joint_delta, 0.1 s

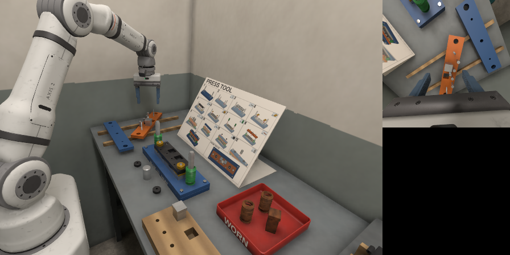R joints -38 29 84 0 67 -25, 519 357 160, 0 0 -100, -89 46 0, 74. Torso joints 410. Base. Camera 187 -529 490, 48 76 -44, 85 -52 4

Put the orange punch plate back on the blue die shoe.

R481550469505479577500 B500500500
